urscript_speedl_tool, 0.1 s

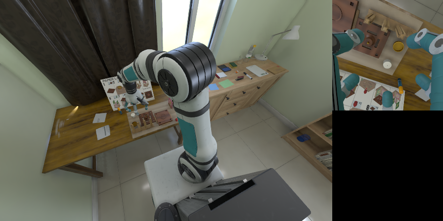R -195 590 470, 1 100 0, -99 1 14, 96, tips 0 -62 147, 51 -17 147, 31 43 147, -31 43 147, -51 -17 147. Base. Head -22 53. Camera 1621, 0 80 60, 100 0 0

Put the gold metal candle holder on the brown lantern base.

speedl(in_tool([0.044, 0.061, 0.075, 0.03, -0.01, 0.39]), a=5)
rq_move(131)
set_thumb([0.000, 0.023, 0.000])
set_index([-0.032, 0.013, 0.000])
set_middle([-0.019, -0.031, 0.000])
set_ring([0.019, -0.031, 0.000])
set_little([0.032, 0.013, 0.000])
set_base([0.000, 0.000, 0.00])
set_head([0.00, 0.00])
